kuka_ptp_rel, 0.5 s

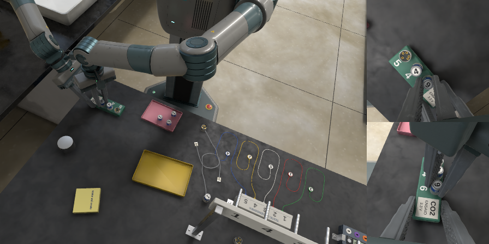R joints 71 78 -89 124 -76 49 133, 456 -283 20, 9 60 -80, 99 -15 0, 49. L joints 97 -17 -104 80 -80 75 -35, 473 -249 42, 0 0 -100, 77 -64 0, 18. Torso joints 647. Base. Camera 981 108 874, -53 -3 -85, -24 96 12

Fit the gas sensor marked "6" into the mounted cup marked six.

R: PTP_REL {A1 0.45, A2 0.12, A3 0.18, A4 0.68, A5 -0.65, A6 0.60, A7 1.13}
R: GRIP(68.2)
L: PTP_REL {A1 1.02, A2 0.34, A3 0.82, A4 0.80, A5 0.53, A6 0.54, A7 0.30}
L: GRIP(33.5)
